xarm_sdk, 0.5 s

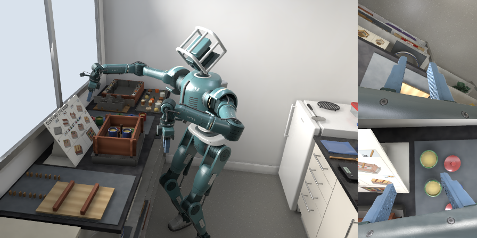R 526 -551 1032, 27 -13 -95, -45 -89 0, 73. L 448 302 1087, 0 0 -100, 37 93 0, 34. Base. Camera 1108 1329 1838, -52 -73 -44, -83 55 6
right.set_servo_cartesian([525.9, -551.1, 1031.9, -179.9, -17.5, -26.6])
right.set_gripper_position(567)
left.set_servo_cartesian([448.2, 302.5, 1086.6, -179.9, -0.1, 158.3])
left.set_gripper_position(266)
base.move(0.0, 0.0, 0.0)

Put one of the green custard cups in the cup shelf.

right.set_servo_cartesian([547.3, -598.6, 944.0, -180.1, -19.8, -26.7])
left.set_servo_cartesian([448.3, 302.3, 1086.8, -179.9, -0.1, 158.3])
base.move(0.0, 0.2, 0.0)
